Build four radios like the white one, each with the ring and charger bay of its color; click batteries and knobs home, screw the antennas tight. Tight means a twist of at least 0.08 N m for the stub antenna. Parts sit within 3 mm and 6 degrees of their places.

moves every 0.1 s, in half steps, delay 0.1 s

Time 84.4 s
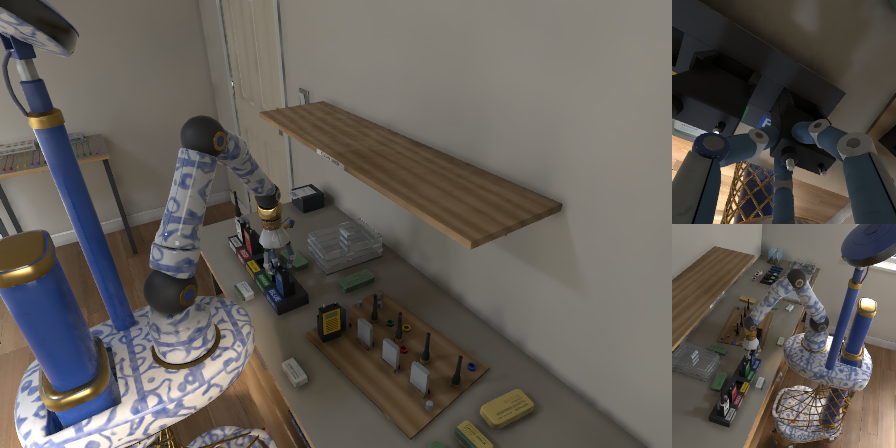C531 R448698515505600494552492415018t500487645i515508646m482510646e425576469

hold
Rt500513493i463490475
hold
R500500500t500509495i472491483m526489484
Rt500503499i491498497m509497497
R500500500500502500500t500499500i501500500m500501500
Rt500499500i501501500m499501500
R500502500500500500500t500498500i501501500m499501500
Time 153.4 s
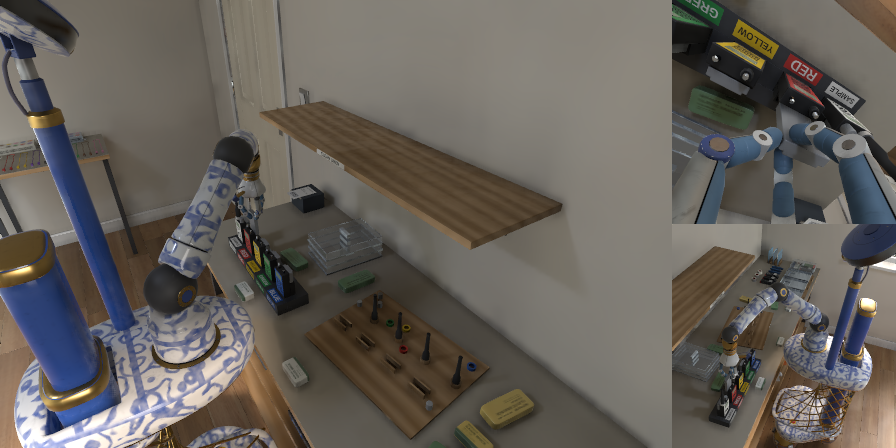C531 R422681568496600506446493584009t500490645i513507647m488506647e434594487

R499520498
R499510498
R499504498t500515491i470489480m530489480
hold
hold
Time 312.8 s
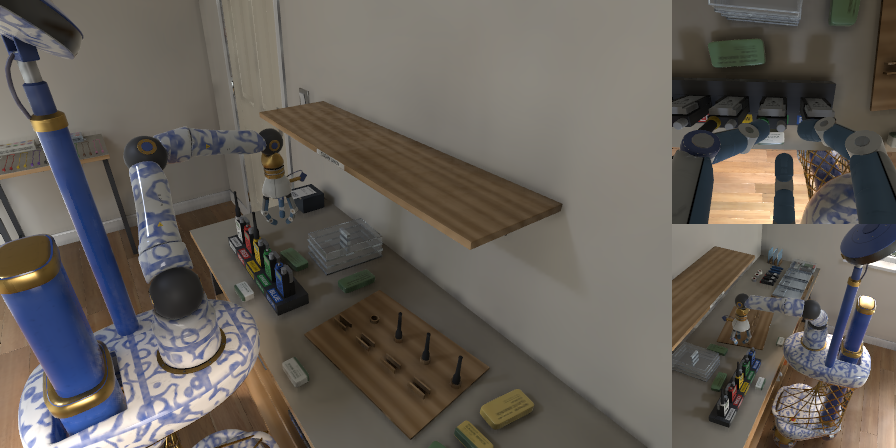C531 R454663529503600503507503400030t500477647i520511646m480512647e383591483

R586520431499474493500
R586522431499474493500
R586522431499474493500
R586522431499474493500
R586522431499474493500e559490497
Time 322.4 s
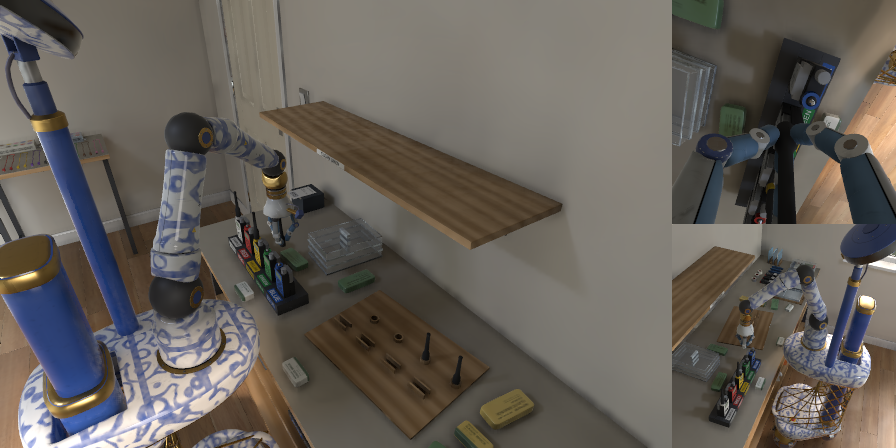C531 R451675524501600500409501460013t500487646i513508646m487507646e420571460

R450502536501428502500e491508517
R456512531501438502500
R466522524500450500500
R477530516498466501500
R486536508501480502500
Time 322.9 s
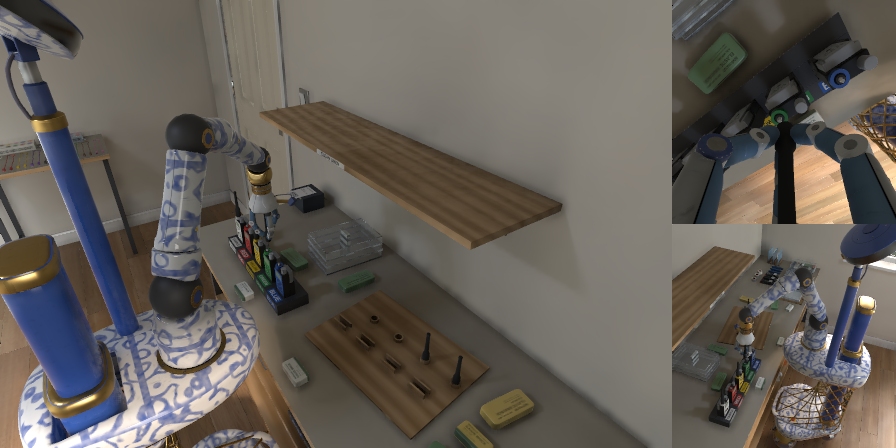C531 R438677532501600500448501415013t500487646i513508646m487507646e419573464

R495530504501492502500t500512494i484491490
R500514500
R500504500500500500500
hold
hold
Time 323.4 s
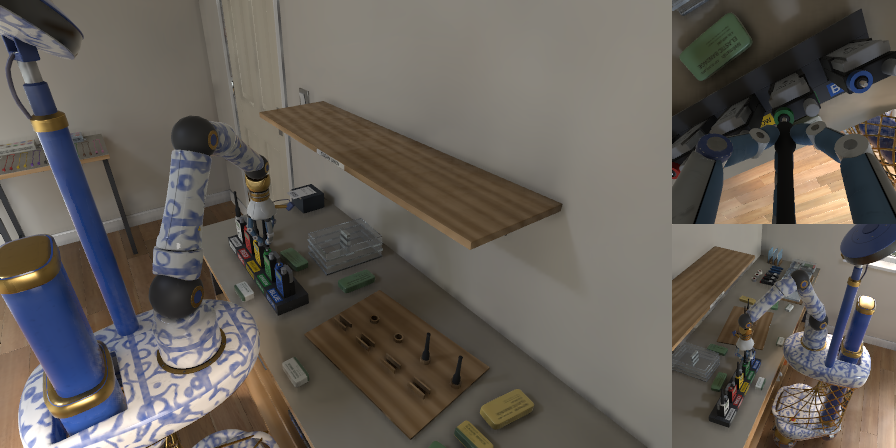C531 R436683533500600500456500410013t500487646i513507646m487507646e420575468

R500500500
R500506500502500499500
R500510500
R501510502
R502510499
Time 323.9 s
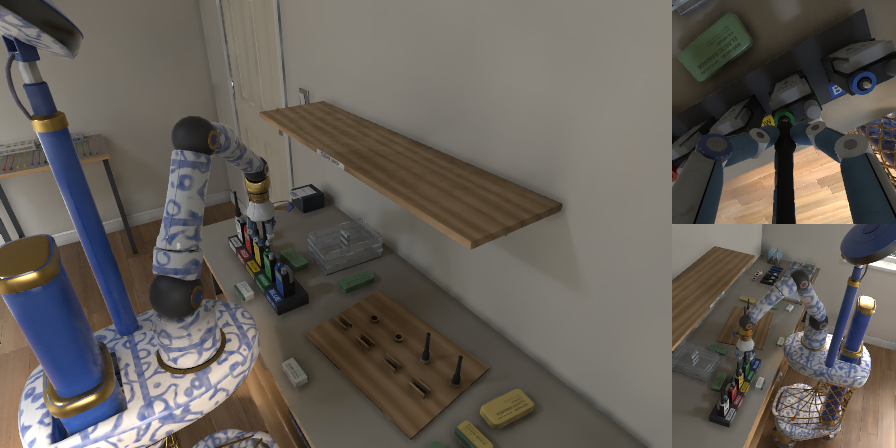C531 R436684533501600501456501410013t500487646i513507646m487507646e420575468

R502508499
R500508500
R500510500
R500510500
hold
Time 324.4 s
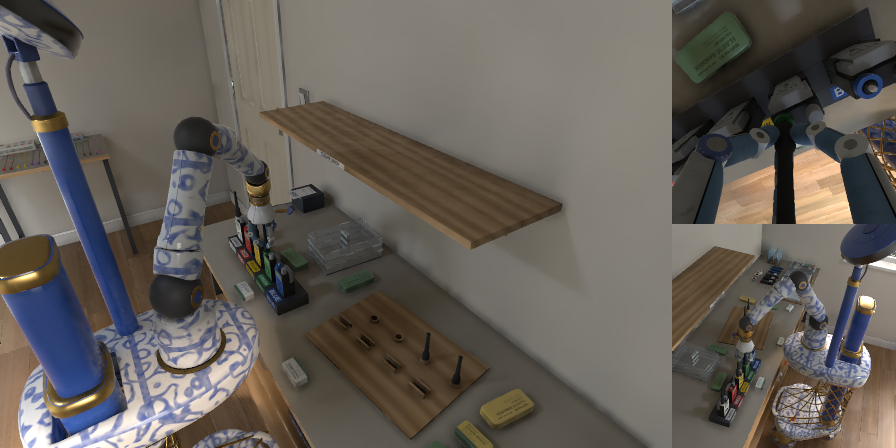C531 R437687534501600501456501410013t500487646i513507646m487507646e421576469

R500500500
hold
hold
R499500498
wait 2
R500500500500550500500
R502500499500598500500
R502500499500620500500
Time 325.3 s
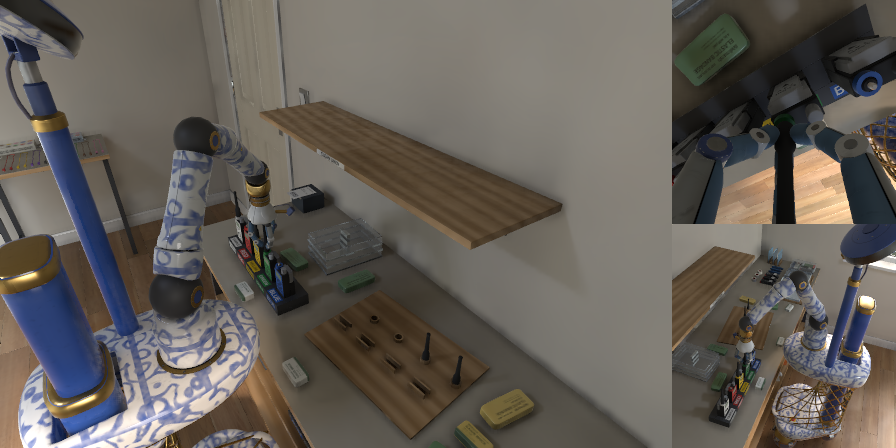C531 R437687533501600501445501417013t500487646i513507646m487507646e420576469

R500500500500622500500
R500500500500624500500e470504510
R502500499500624500500
R499500498500624500500
R499500498500622500500
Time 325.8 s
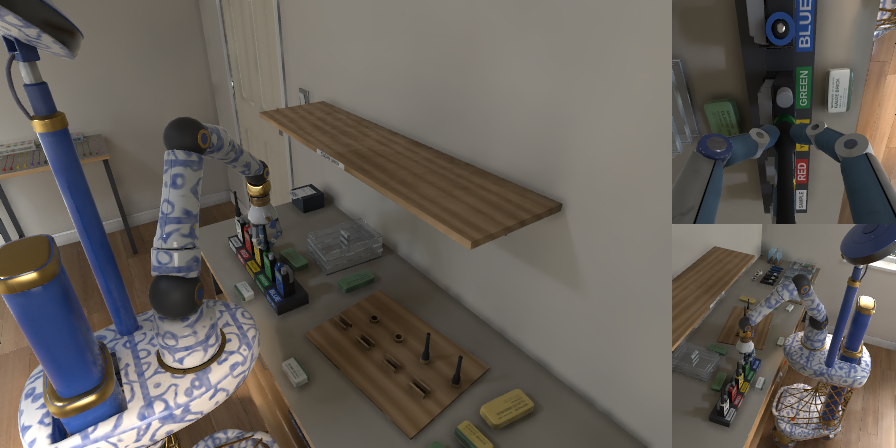C531 R437687533501600500401501512013t500487646i513507646m487507646e414577471

R499500498500622500500e470504510
R499500498500624500500
R499500498500624500500
R500500500500622500500
R500500500500622500500e467510510
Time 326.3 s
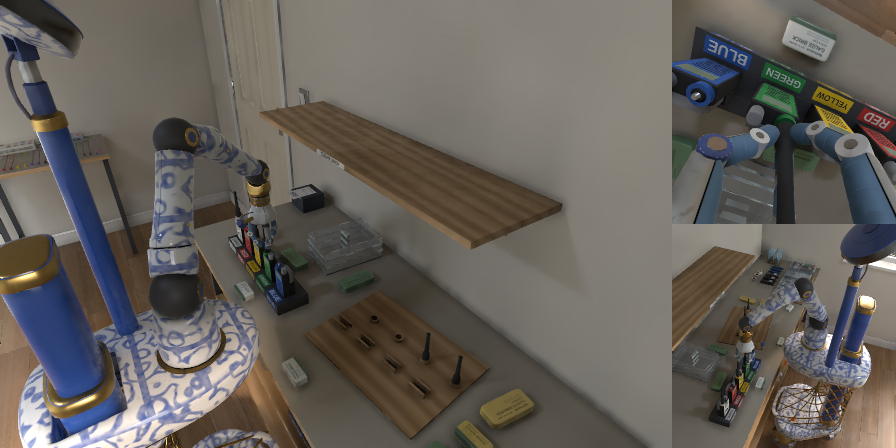C531 R436687533500600499467501594013t500487646i513507646m488507646e407578474

R497500500502622499500
R497500500502622499500
R500500500502622499500
R500500500501624502500e464514513
R497500500501624502500
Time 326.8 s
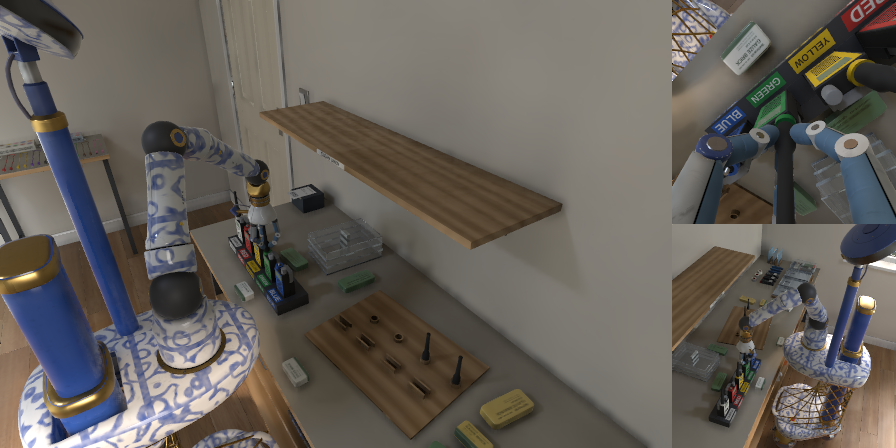C531 R436687533500600500570500572013t500487646i513507646m488507646e399580476

R498500501502622499500
R498500501502622499500
R498498501500622500500e460524513
R500498500501624502500
R501500502502624499500
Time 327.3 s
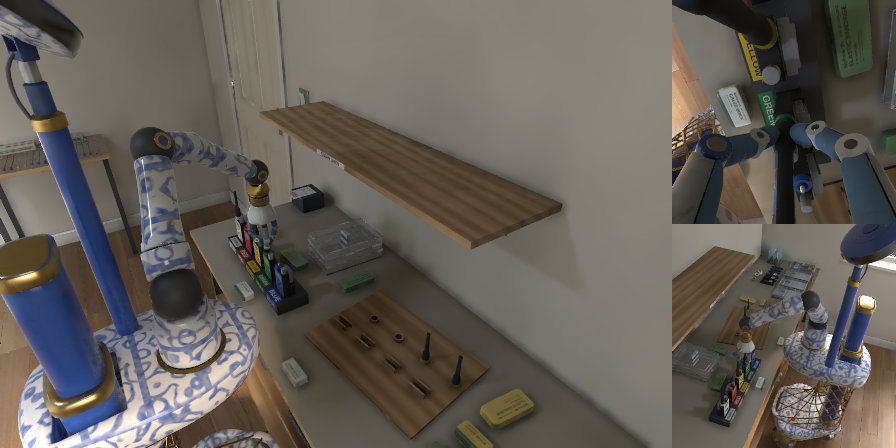C531 R436687533500600500595501469013t500487646i513507646m488507646e389585479

R500500500502624499500e458532517
R500498503502622499500
R498498501502622499500
R500498500502622499500e465540517
R502500499503622500500
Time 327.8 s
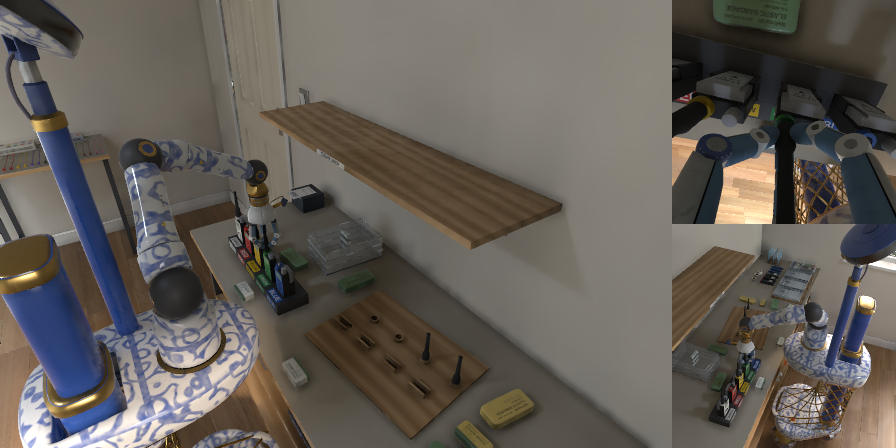C531 R436687534501600501514501401013t500487646i513507646m488508646e379593483

R501500502503622500500
R502498499501616502500e475540517
R500498500500574500500
R500500500500528500500
hold
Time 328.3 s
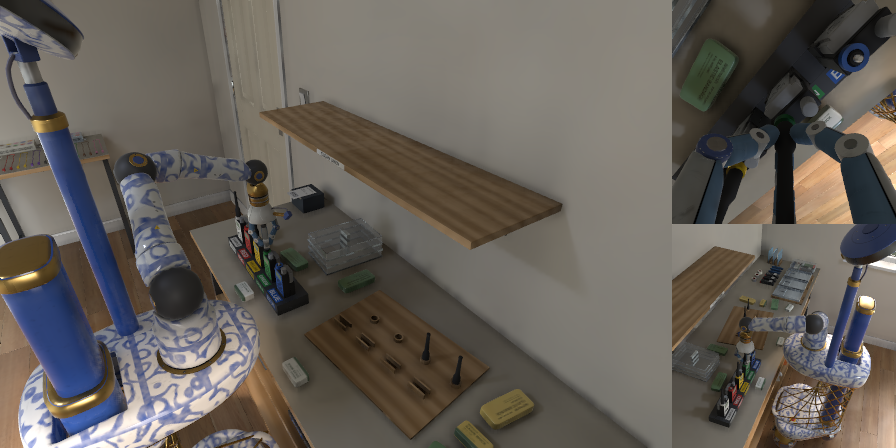C531 R436687534501600501426501433013t500487646i513507646m488508646e372603487

Ri484492491m515489490
hold
R500498500500502500500t500510496i488494494m512491493
Rt500503499i496498498m504497498
Rt500499500i501500500m500501500
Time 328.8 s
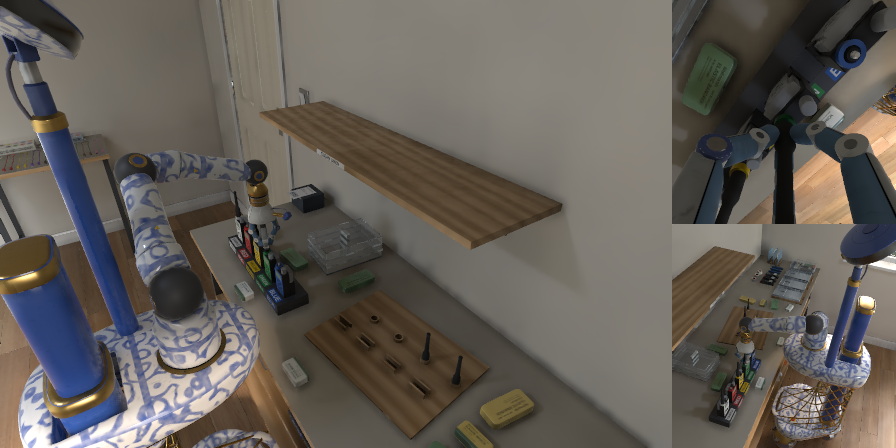C531 R436687534501600501424501435013t500486646i514507646m487507646e372603487

R500498497498496501500i501501500m499501500
R500496497498486501500t500498500i501501500m499501500
R502494499498448501500t500498499i501501499m498501499
R502496499498408501500t500495499i504502499m496502499
R502498499498386501500t500494499i504502500m496502500e527464486
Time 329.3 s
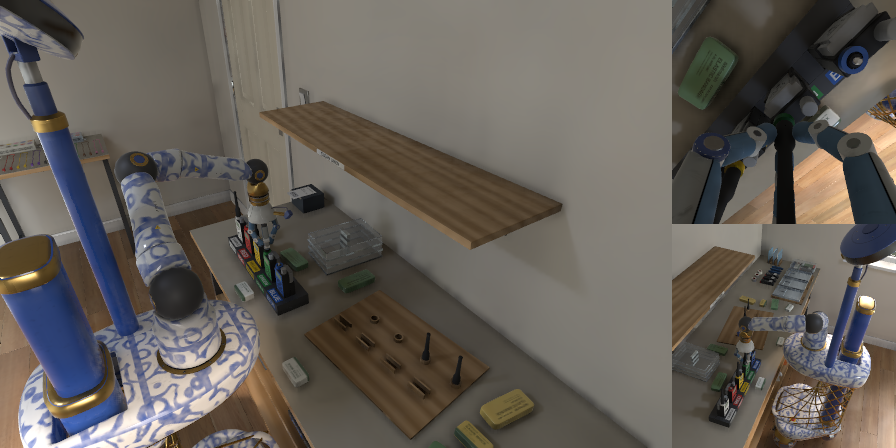C531 R436686533501600500436500423018t500483647i516508647m486509647e373601487

R500498500500380500500t500496500i502502500
R500498500500378500500
R500498500500376500500e533466484
R502500499498376501500
R500500500498376501500
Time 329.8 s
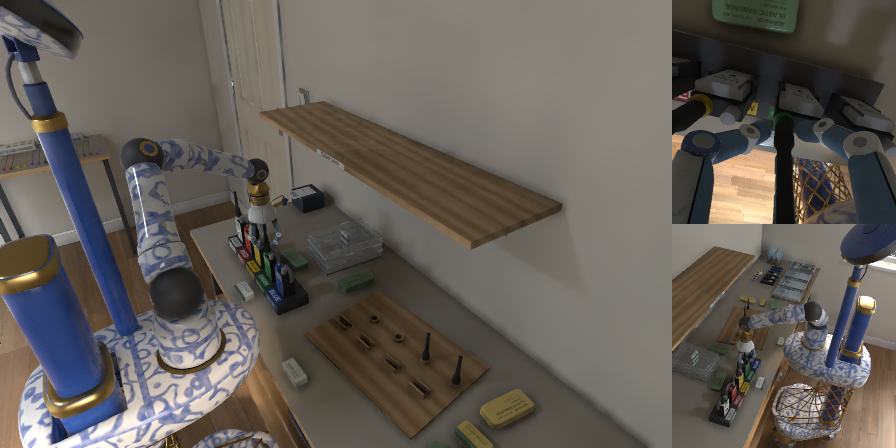C531 R436686533500600500537500407027t500478646i518511646m482511647e381592483

R502500499500378500500
R500498500500378500500e533474484
R500498500500378500500
R500500500500378500500
R502500499500378500500
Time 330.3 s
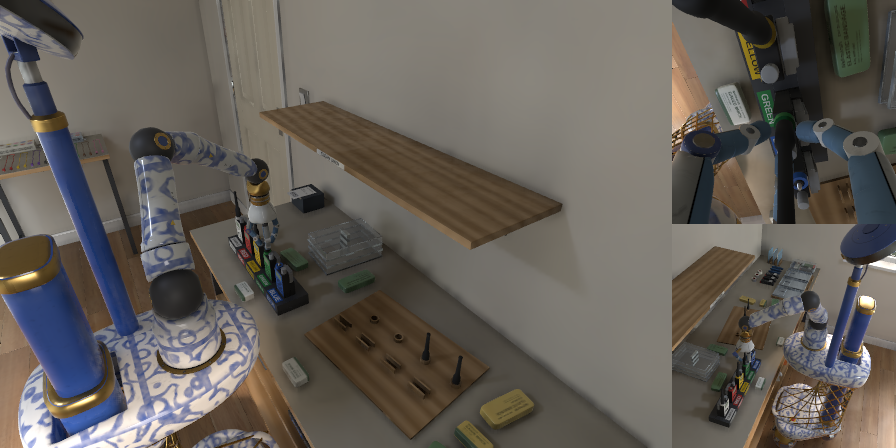C531 R436686533500600500600500492027t500478646i518511646m482511647e391584479

R502500499497376500500e533486490
R500500500497378500500
R500500500498378501500
R500498500501378502500e531488488
R500500500500378500500
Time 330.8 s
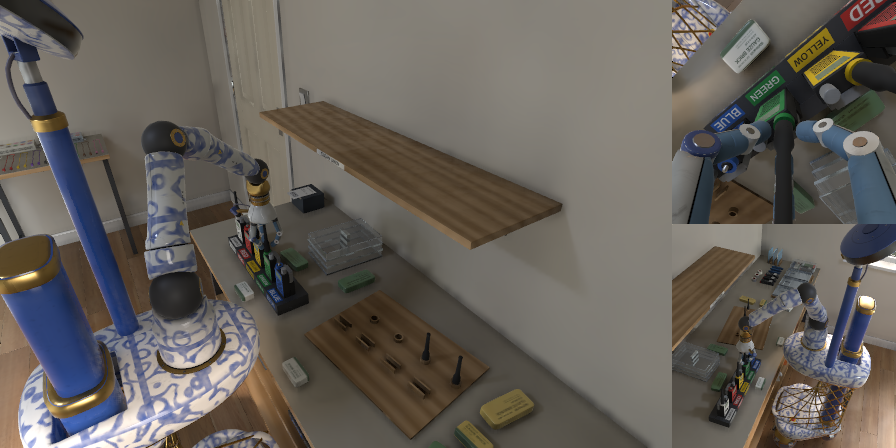C531 R436686533500600500551500586027t500478646i518511646m482511647e401580475

R500500500499378498500
R502500499498378501500
R502498499498376501500
R500498500500376500500e524494492
R500500500500378500500
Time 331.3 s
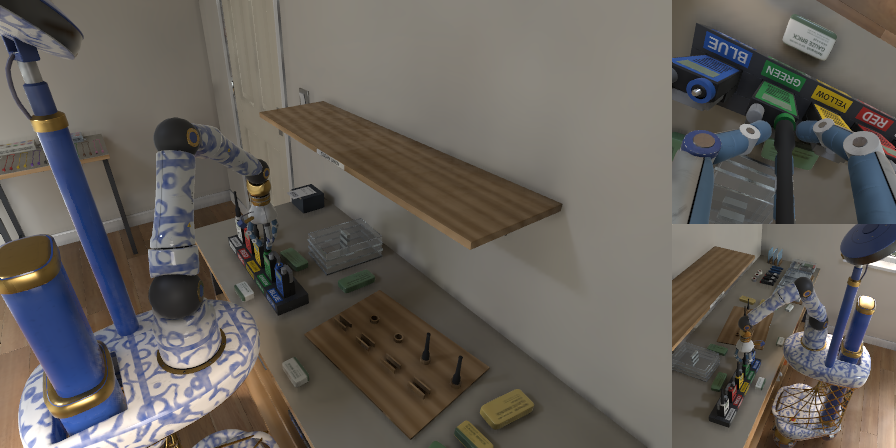C531 R437686533500600500445500584027t500478646i518511646m482511647e409577472

R499500498498378501500
R500500500500378500500
R500500500500378500500
R500500500500378500500e519498495
R500500500500378500500
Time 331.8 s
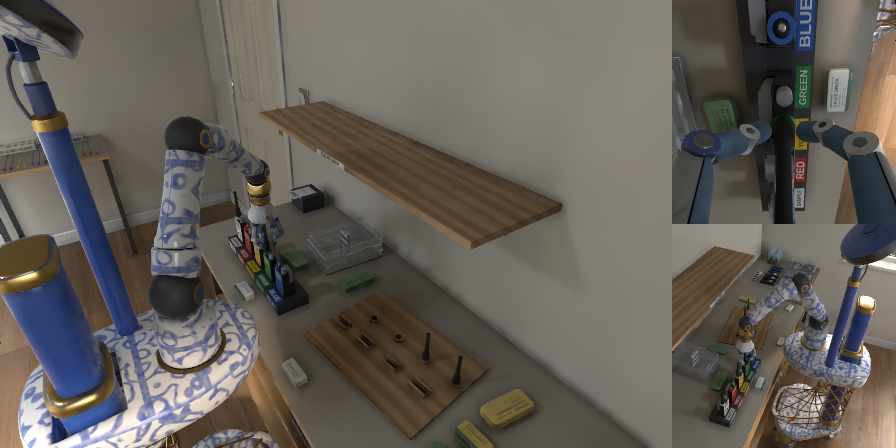C531 R437686533500600500401500488027t500478646i518511646m482511647e416576471

R499500498500376500500
R502500499500384500500
R502500499500426500500
hold
R500498500500496500500
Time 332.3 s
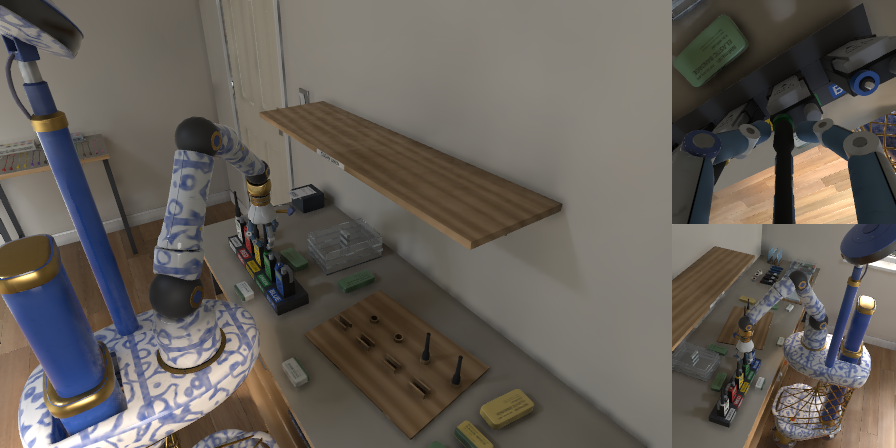C531 R437686533500600500455500411027t500478646i518511646m482511647e421576469

R500498500
Rt500502500i499499500m502499500
Rt500504500i497498500m504497500
Rt500504500
Rt500504500i497498500m504497500
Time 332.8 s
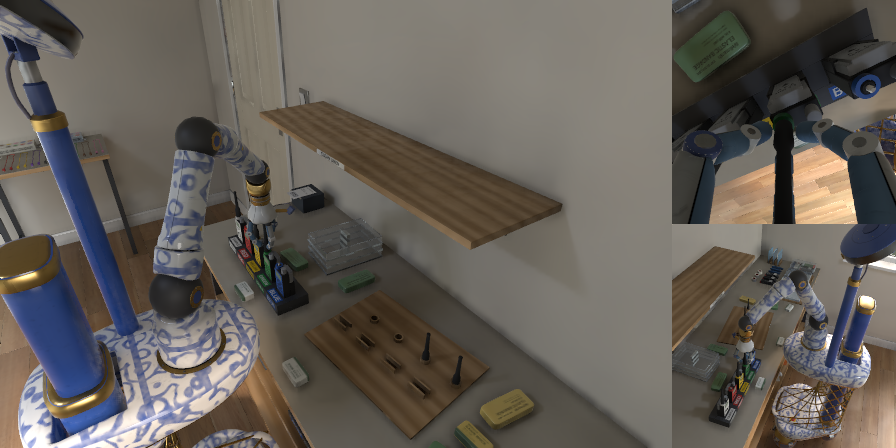C531 R437686533500600500456500410024t500480646i517510646m483510647e421576469

Rt500504500i497498500m505498500
Rt500504501i497498501m505498500
Rt500499500i496498500m500500499
Rt500502499i498499499m504498498
Rt500506497i493496496m509494495
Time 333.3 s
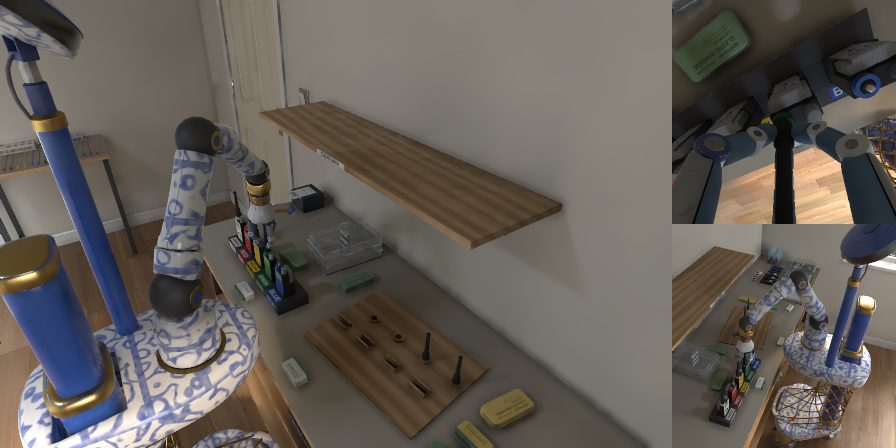C531 R437686533500600500456500410017t500483647i514508647m486508647e421576469

Rt500509496i491495495m512493494
R500500500500508500500
R500500500500550500500
R500500500500596500500m510494495e475502507
R500500500500618500500i491495495
R500500500500622500500t500509496i489494494m512492493
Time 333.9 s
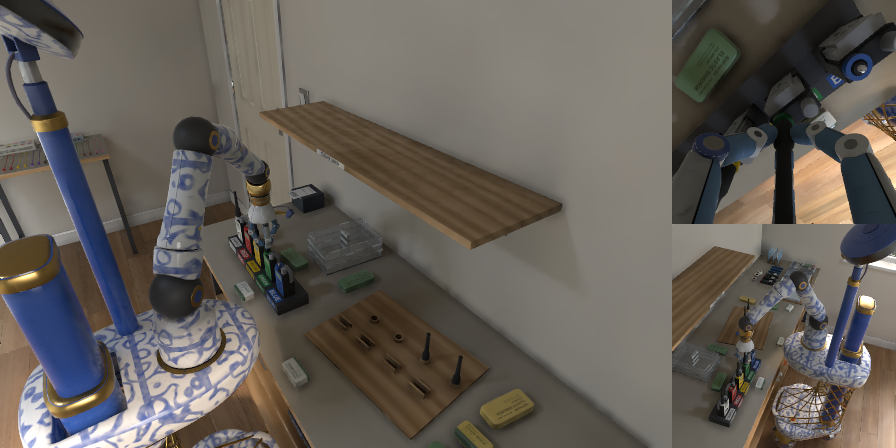C531 R437686533500600500428500430014t500485646i513507646m488507647e419576470

R502500499500622500500t500510495i488494493m513491492
R500500500500622500500m514491492
R500500500500624500500i488493493e469504509
R500500500500624500500
R500500500500622500500
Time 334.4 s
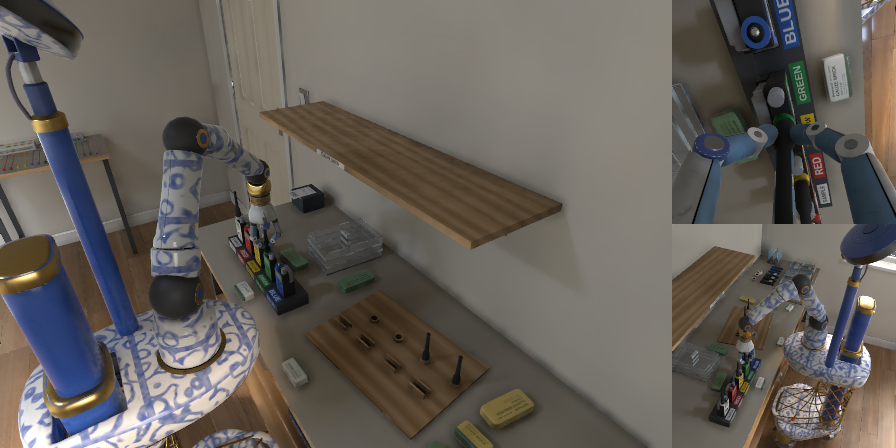C531 R437686533500600500406500533014t500485646i513507646m488507647e413577471

R500500500500622500500
R500500500500622500500
R500500500500624500500e466508511
R500500500500624500500
R499500498500622500500
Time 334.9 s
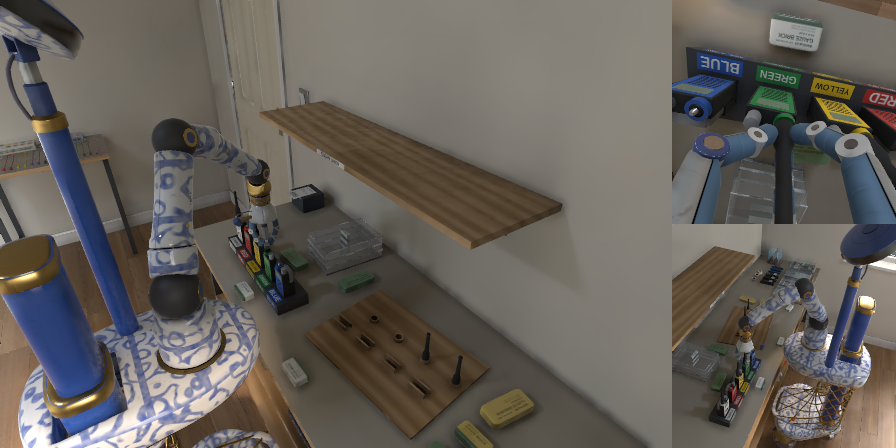C531 R437686533500600500488500599013t500485646i513507646m488507646e405578474

R500500500500622500500
R500500500502622499500e464512513
R500500500502624499500
R499500498500624500500
R500500500500624500500e463522514
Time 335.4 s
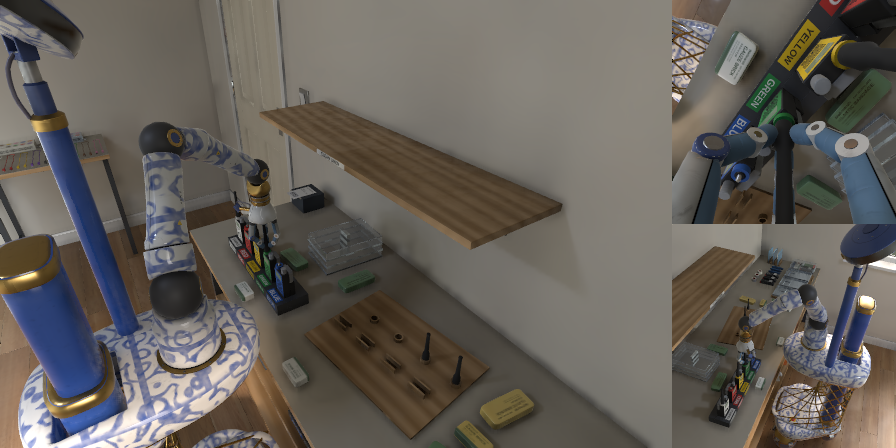C531 R436687533500600500584500555014t500485646i513507646m488507646e397581477

R500500500502622499500
R500500500502622499500
R500500500500622500500e461526518
R500500500500622500500
R500500500502622499500
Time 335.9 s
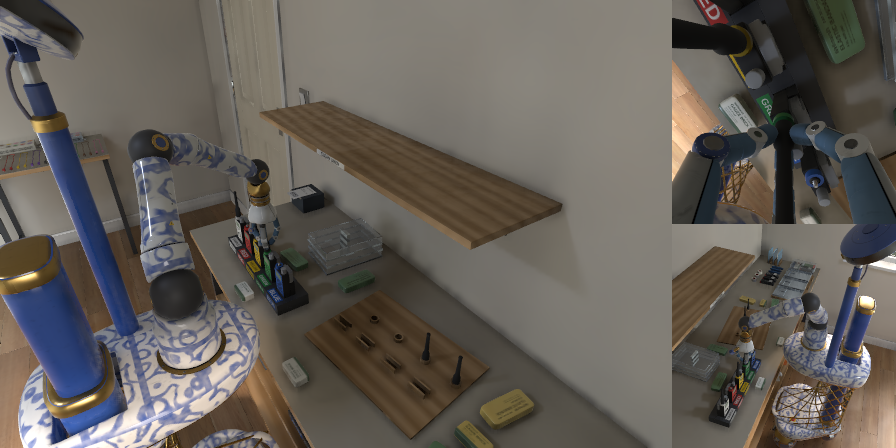C531 R437687533500600500586500449014t500485646i513507646m488507646e387587480

R500500500502624499500e461534518
R500500500502624499500i487494493m513491492
R500500500502622499500
R500500500502622499500e468540517
R500500500501622502500
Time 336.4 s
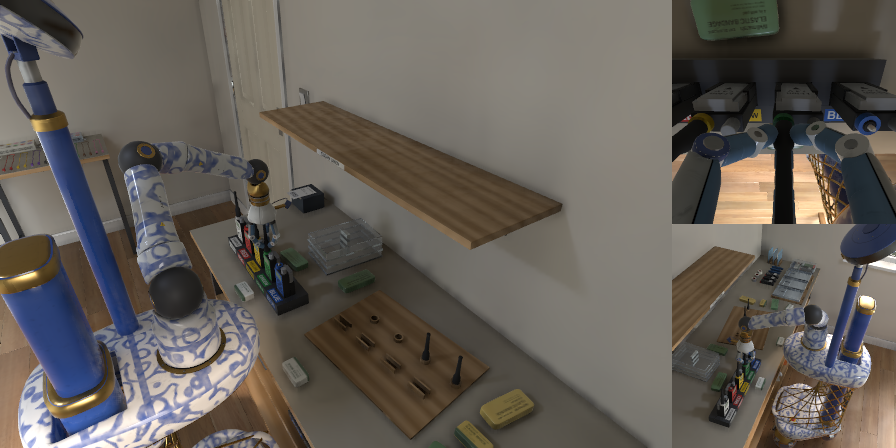C531 R436687533500600500492500400014t500485646i513507646m488507646e378595485

R498500501501614502500
R502500499500574500500
R500500500500530500500
R500500500t500509496i489495494m511492494
Rt500507497i491496495m509493495
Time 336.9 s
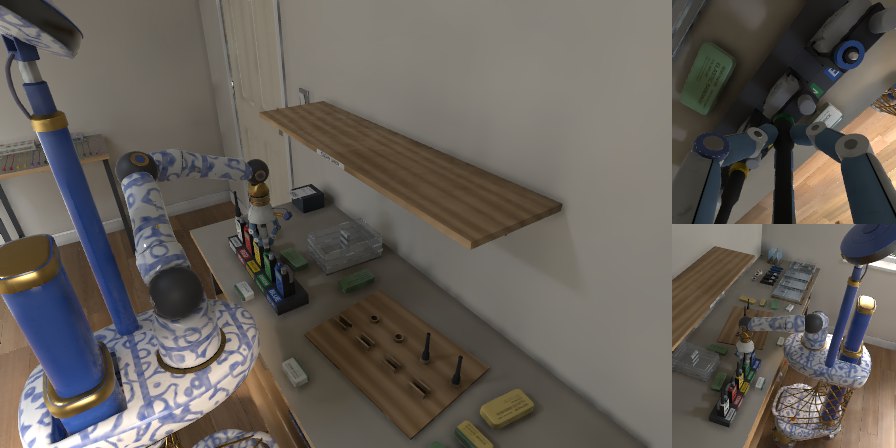C531 R436687534500600500424500435013t500485646i513507646m488507646e373602488

Rt500505498i493497497m506495497
Rt500502499i498499499m502498499
Rt500499500i501500500m500501500
R500500500500498500500t500499500m499501500e496508501
R500500500500488500500t500498500i501501500m499501500e497504500
R500498500499450498500t500498500i502501500m498501500
R502498499499410498500t500496500i503502500m497501500
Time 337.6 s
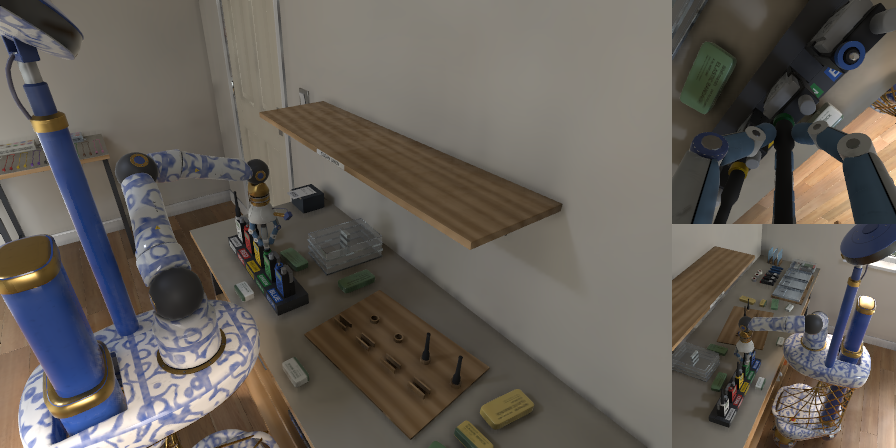C531 R436687533500600500427500432018t500483646i515508646m486508647e372603488

R502498499498388501500t500498500
R502500499498382501500t500498500m497502500e530464487
R501500502500380500500i501501500
R500500500500378500500t500499500
R500498500500378500500i501500500e532468483
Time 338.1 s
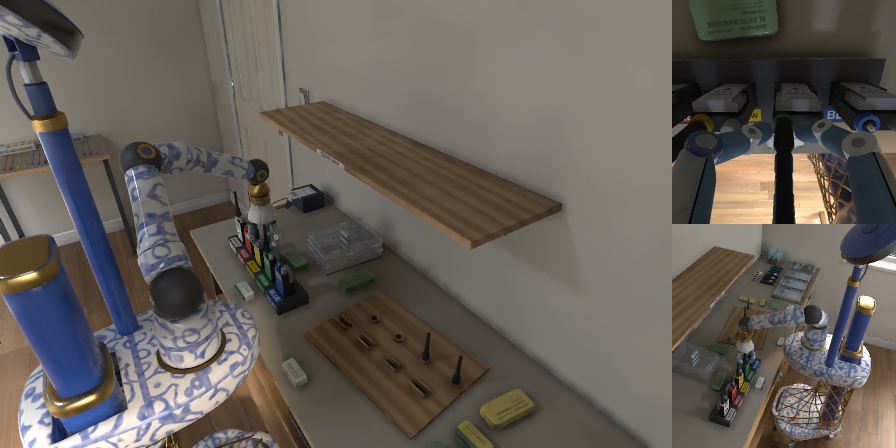C531 R436687533500600500513500401025t500480646i518510646m483510647e379594484

R502498499500380500500i501500500
R500500500498380501500
R502500499498378501500
R500498500500378500500e535476486
R500498500500380500500
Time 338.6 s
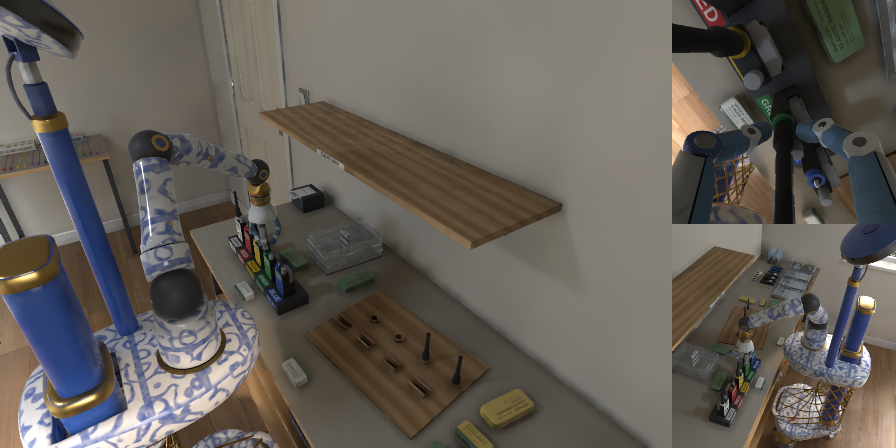C531 R437687533500600500594500467026t500479646i519510646m482511647e389586480

R500500500500380500500
R502500499500380500500
R499500498498380501500e531486488
R499500498497380500500
R500500500499380498500
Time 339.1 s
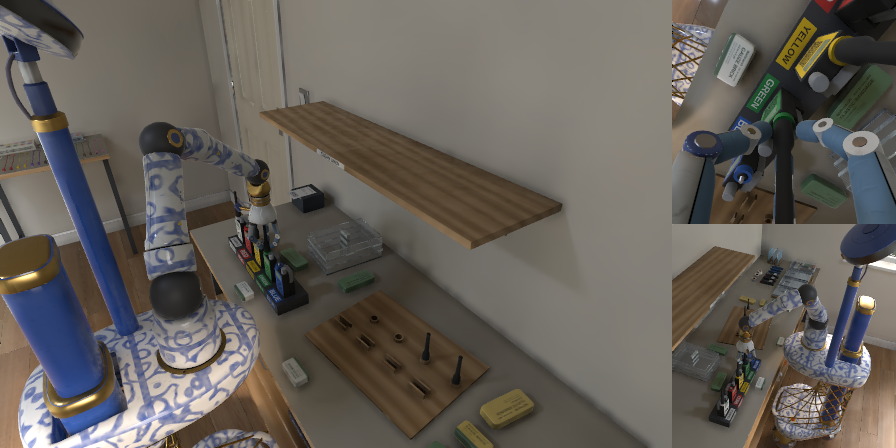C531 R437687533500600500573500569026t500479646i519510646m482511647e398581476

R502498499500380500500
R502498499498378501500e529492492
R500500500498378501500
R498500501498380501500
R500500500500380500500
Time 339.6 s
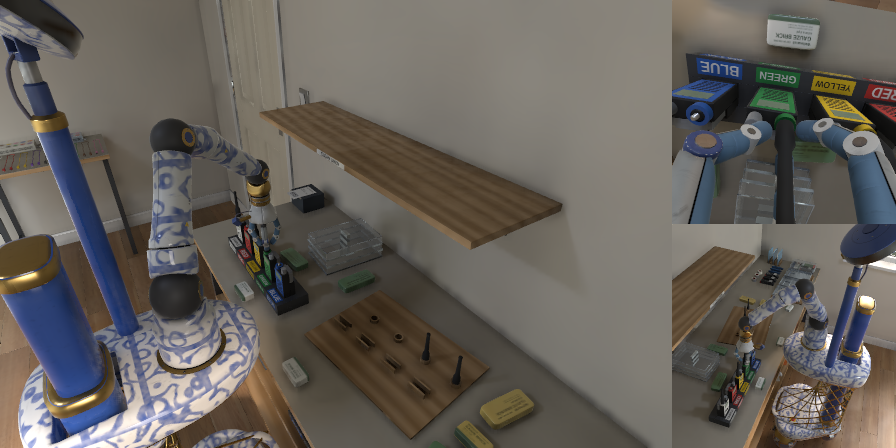C531 R437687533500600500472500596026t500479646i519510646m482511647e406578474

R502500499500380500500
R500500500500380500500e521496494
R500500500498380501500
R500500500500378500500
R502498499500378500500
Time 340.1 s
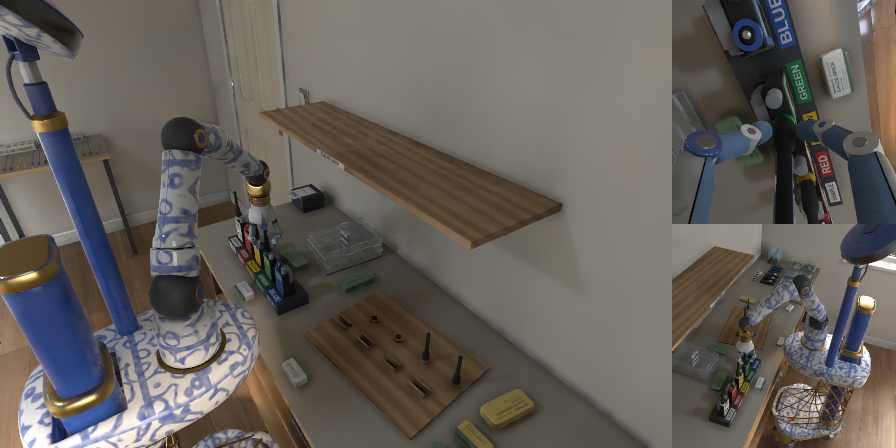C531 R437687533500600500402500519026t500479646i519510646m482511647e413577472

R500498500500380500500
R500500500500380500500e519500495
R500500500500388500500
R499500498500428500500
R500500500500472500500
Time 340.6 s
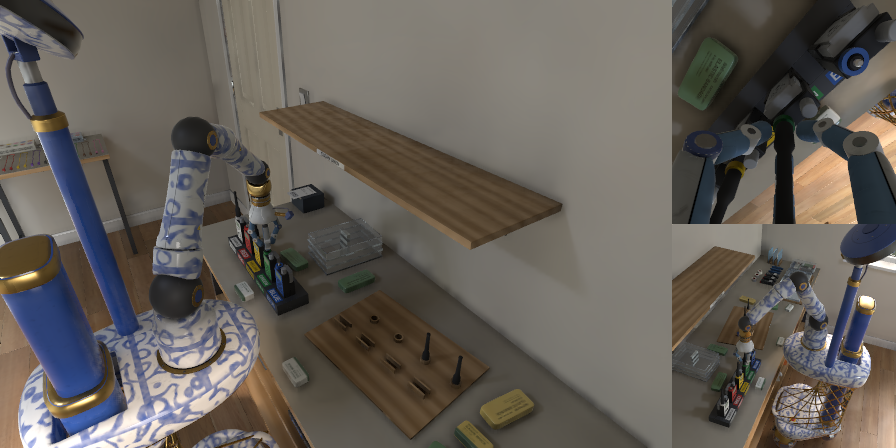C531 R437687533500600500436500423026t500479646i519510646m482511647e420576470

R500500500
hold
Rt500503500i498499500m503498499
Rt500505500i496498500m505497499
Rm505497500
Rt500505500i496498500m504497500
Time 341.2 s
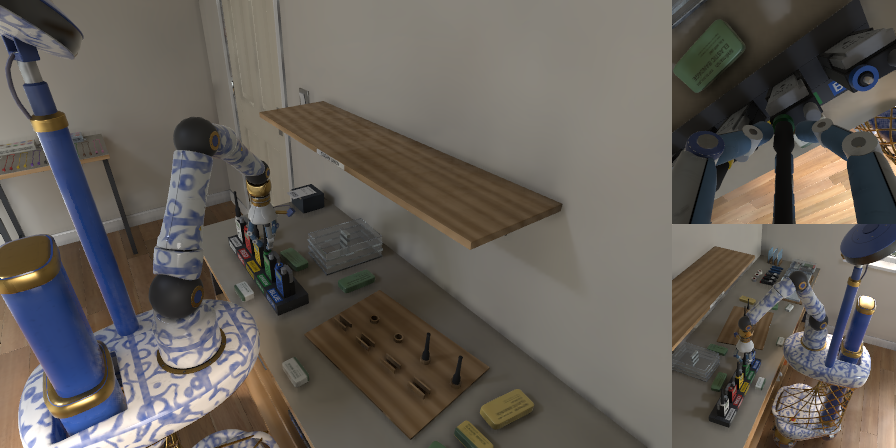C531 R437687533500600500446500416022t500481647i517510646m484509646e420576470

Rt500505500i496498500m499500500
Rt500500499i496498500
Rt500501499i499500500m502499499
Rt500505497i495497497m509495496
Rt500509497i492495495m513493495
Ri491495495
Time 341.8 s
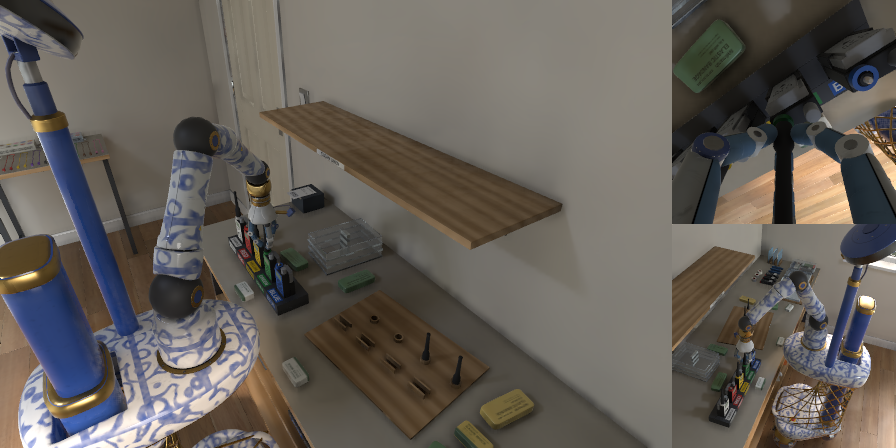C531 R437687533500600500446500416015t500485646i513508646m486508646e420576469

R500500500500508500500t500508497
R500500500500548500500
R500500500500592500500m510493494
R502500499500616500500t500508496i490495495
R502500499500620500500t500509496i488495494m511491494
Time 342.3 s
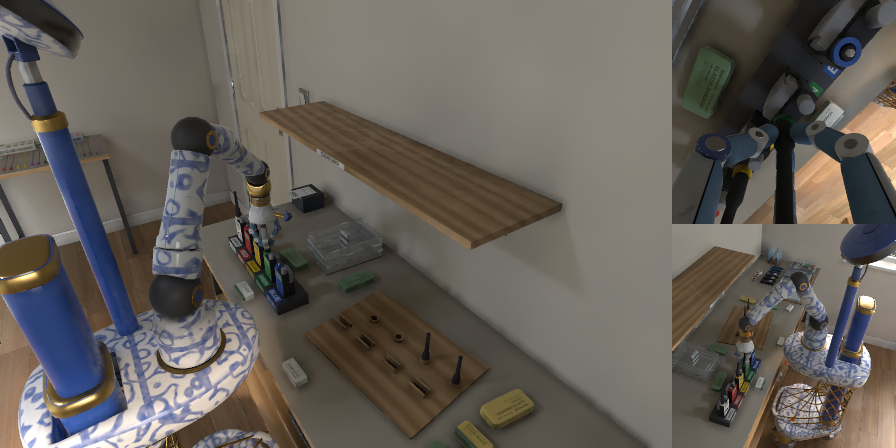C531 R437687533500600500415500447014t500486647i514507646m488509647e419576470

R500500500500620500500t500510495i487494493m512490493e469502509
R500500500500622500500t500511495i486494492m512490492
R500500500500622500500
R500500500500622500500
R500500500500620500500i486494493
